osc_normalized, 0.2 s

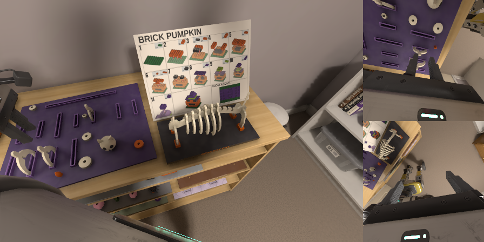R 316 -251 553, 0 0 -100, 0 -100 0, 110. L 209 458 166, 1 -1 -100, -82 -58 0, 28. Base. Head 17 53. Camera 111 21 506, 58 17 -80, 29 -96 0

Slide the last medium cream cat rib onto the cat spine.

[0.000, 0.000, 0.000, 0.000, 0.000, 0.000, -1.00, -0.147, 0.248, -0.028, 0.003, -0.001, 0.008, 0.50, 0.000, 0.000, 0.000, 0.000, 0.000]
